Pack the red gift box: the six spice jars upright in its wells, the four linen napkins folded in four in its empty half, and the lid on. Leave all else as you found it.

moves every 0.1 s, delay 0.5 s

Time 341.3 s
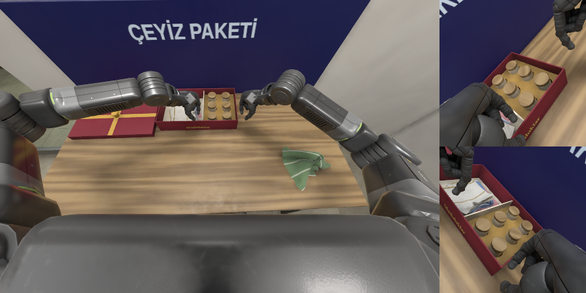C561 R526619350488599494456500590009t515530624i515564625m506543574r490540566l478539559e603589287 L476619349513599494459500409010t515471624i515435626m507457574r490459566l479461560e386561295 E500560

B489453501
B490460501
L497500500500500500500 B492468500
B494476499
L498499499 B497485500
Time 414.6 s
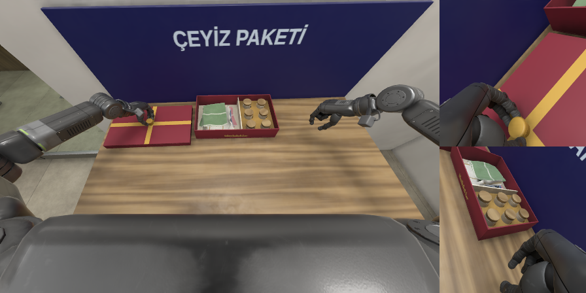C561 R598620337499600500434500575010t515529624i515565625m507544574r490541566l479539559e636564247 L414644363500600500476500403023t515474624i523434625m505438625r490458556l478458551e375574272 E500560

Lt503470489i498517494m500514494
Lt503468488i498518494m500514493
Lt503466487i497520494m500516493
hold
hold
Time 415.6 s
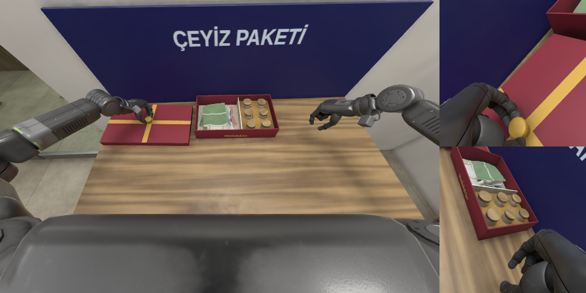C561 R598620337499600500434500575010t515529624i515565625m507544574r490541566l479539559e636564247 L414641363500600500476500403022t514474624i524435626m506439625r490457556l478458550e375573271 E500560

L502474501
L501475501
L502475500
L506476501e499492502
L512479502e501492506
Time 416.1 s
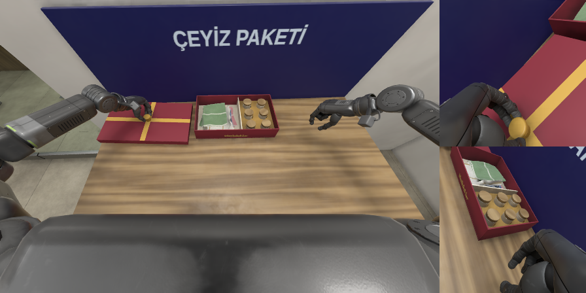C561 R598620337499600500434500575010t515529624i515565625m507544574r490541566l479539559e636564247 L414636363500600500476500403022t514474624i524435626m506439625r490457556l478458550e374571271 E500560

L523487502
L532494503
L538497503
L538498504
L538498504
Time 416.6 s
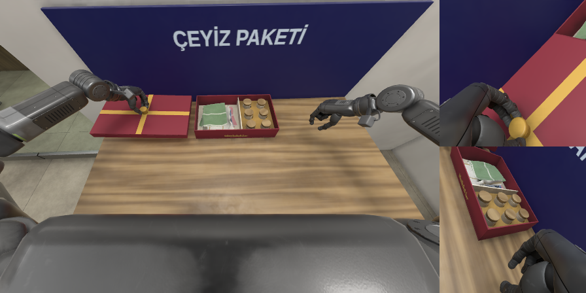C561 R598620337500600500434500575010t515529624i515565625m507544574r490541566l479539559e636564247 L416622364500600500476500403022t514474624i524435626m506439625r490457556l478458550e373566272 E500560

L538499503
L537498503
L538498503
L537498503e519503520
L537499503e520502520
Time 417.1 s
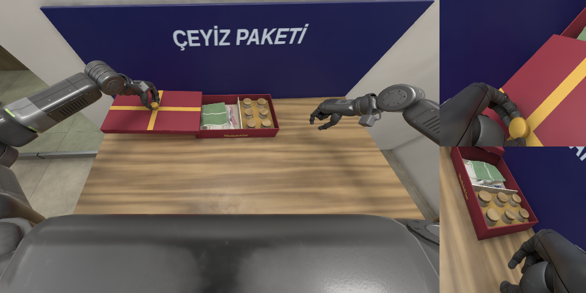C561 R598620337499600500434500575010t515529624i515565625m507544574r490541566l479539559e636563247 L431620366500600500476500403022t514474624i524435626m506439625r490457556l478458550e378568279 E500560

L537498503e522503520
L537499503t506465486i497520492e524505520
R499499499 L537498503e524504519
L537499503e525503518
L537498503
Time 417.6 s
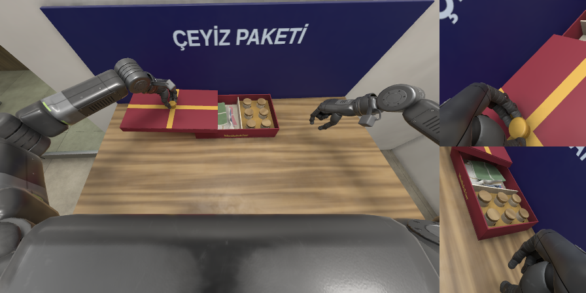C561 R598620337499600500434500575010t515529624i515565625m507544574r490541566l479539559e636563247 L450620367500600500476500403022t514474624i524435626m506439625r490457556l478458550e387571289 E500560

L536498503m500514494
L536498502
L536498502
L536498503
L537498503
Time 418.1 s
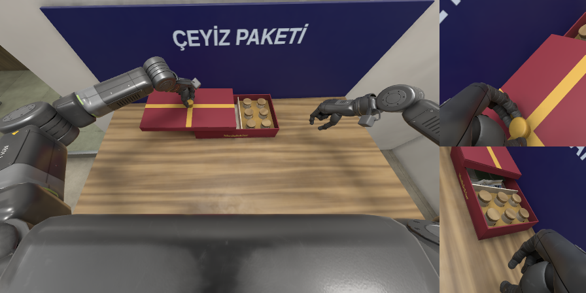C561 R598620337499600500434500575010t515529624i515565625m507544574r490541566l479539559e636564247 L469620369500600500476500403022t516474624i524435626m506440625r490457556l478458550e399573299 E500560

L537498503e532498513
L537498503e532497511
L537498503e534498510
L535498502e534498508
L529500501
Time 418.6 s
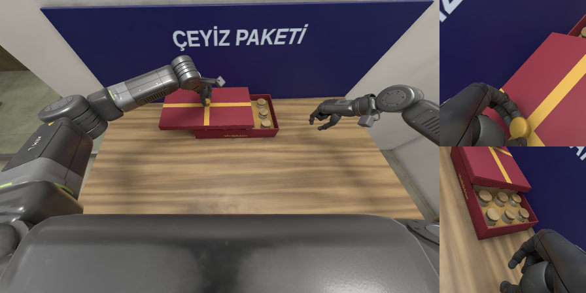C561 R598621337499600500434500575010t515529624i515565625m507544574r490541566l479539559e636564247 L487620371500600500476500403022t516474624i525435625m507439625r490457556l478458550e413574306 E500560

L523500501
L519502500
L517502499
L516503499
L514504500
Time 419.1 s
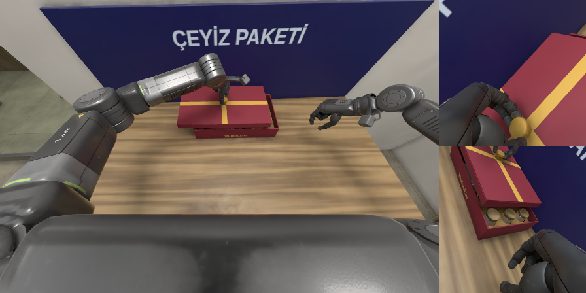C561 R598620337499600500434500575010t515529624i515565625m507544574r490541566l479539559e636563247 L508620373499600500476499403022t516474624i525435625m507439625r490457556l478458550e432573312 E500560

L510506499
L504506499
L500505499
L498503500
L499501499
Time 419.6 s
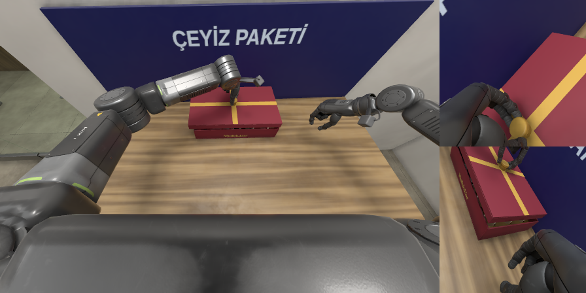C561 R598620337499600500434500575010t515529624i515565625m507544574r490541566l479539559e636563247 L517621374500600500476500403022t516474624i525435625m507439625r490457556l478458550e440574313 E500560

hold
hold
hold
hold
hold
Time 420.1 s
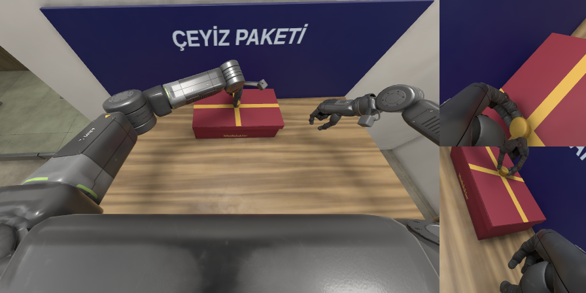C561 R597620337499600500434500575010t515529624i515565625m507544574r490541566l479539559e636563247 L520625374500600500476500403022t516474624i525435625m507439625r490457556l478458550e443576312 E500560

L498498499
hold
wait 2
L498498499
L497498500501500500500
L496498500
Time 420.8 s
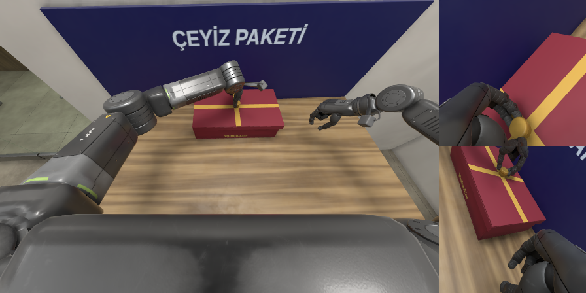C561 R597620337499600500434500575010t515529624i515565625m507544574r490541566l479539559e636563247 L520625374500600500476500403022t516474624i525435625m507439625r490457556l478458550e443576312 E500560

L496498500
hold
L498499499
L499500499
L499501499
L499501499
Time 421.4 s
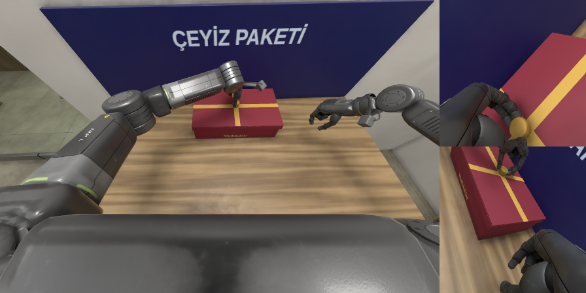C561 R597620337499600500434500575010t515529624i515565625m507544574r490541566l479539559e636563247 L519625374500600501476501403022t516474624i525435625m507439625r490457556l478458550e442576312 E500560

L499501499
L499501499
L499502499
hold
L499501499
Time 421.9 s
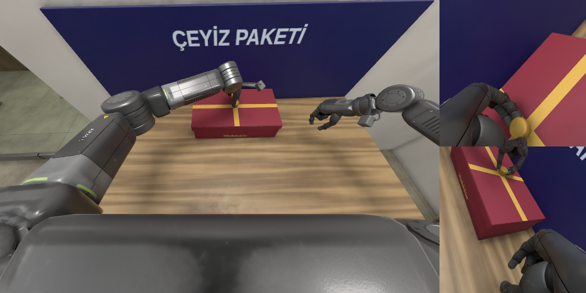C561 R597620337499600500434500575010t515529624i515565625m507544574r490541566l479539559e636563247 L518625374500600501476501403022t516474624i525435625m507439625r490457556l478458550e442576312 E500560

hold
hold
hold
L499500499
L500501499
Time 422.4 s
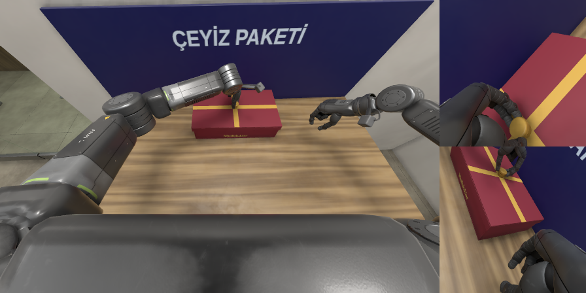C561 R597620337499600500434500575010t515529624i515565625m507544574r490541566l479539559e636563247 L518627374500600501476500403022t516474624i525435625m507439625r490457556l478458550e442577312 E500560

L500503499
L499503499
L498503499
L498503499
L499503499
L499503499
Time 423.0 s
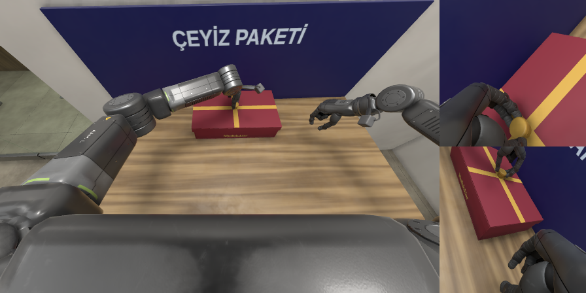C561 R597620337499600500434500575010t515529624i515565625m507544574r490541566l479539559e636563247 L518628374500600501476500403022t516474624i525435625m507439625r490457556l478458550e442578312 E500560

L500502499
L499501499
L499501499
hold
L499500499
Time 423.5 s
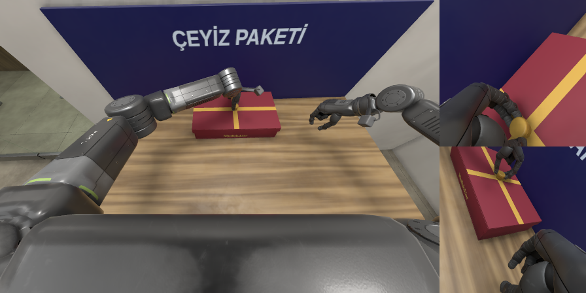C561 R597620337499600500434500575010t515529624i515565625m507544574r490541566l479539559e636563247 L518630374500600501476501403022t516474624i525435625m507439625r490457556l478458550e442579311 E500560

hold
hold
L499499499
L499500499
L499501499
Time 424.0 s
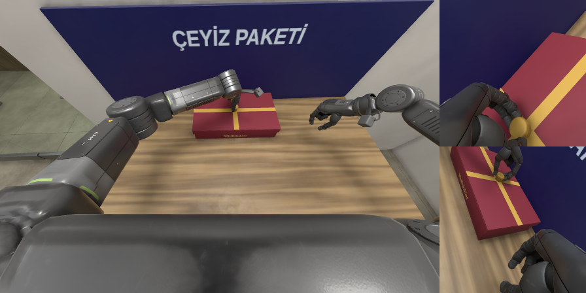C561 R597620337499600500434500575010t515529624i515565625m507544574r490541566l479539559e636563247 L518632374500600501476501403022t516474624i525435625m507439625r490457556l478458550e442580311 E500560

L499502499t506464486
L499503499
L499504499
hold
hold
L498505498
L498506498
L498507498
L498508499
L498509499
L498510498
Le501501500
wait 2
Lt504469487i496523491m499507498
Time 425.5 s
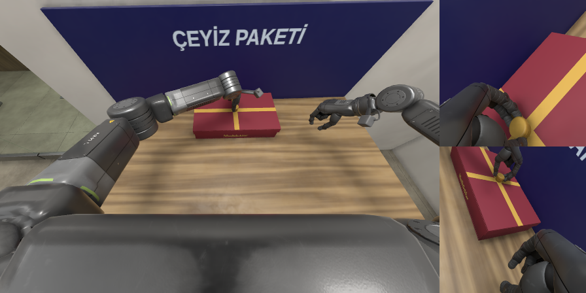C561 R598620337499600500434500575010t515529624i515565625m507544574r490541566l479539559e636564247 L519633375500600501476501403022t516475624i525435625m507439625r490457556l478458550e443580311 E500560

hold
L499500500
L499498499
L498495499m500503498
L499493499
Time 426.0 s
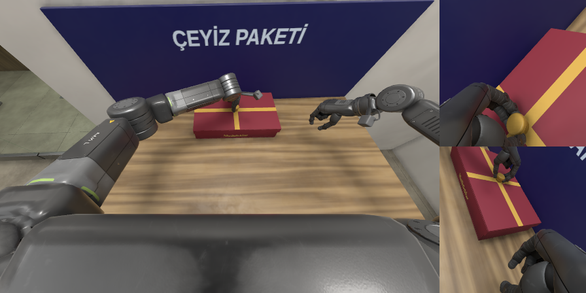C561 R598620337499600500434500575010t515529624i515565625m507544574r490541566l479539559e636564247 L518635374500600501476501403012t517469623i524436625m507446622r490457556l478458550e443580311 E500560

L499492499t503469487i494525490m500502499
L499493499
L499494499
L499495499t503472488m500504498
L499496499
hold
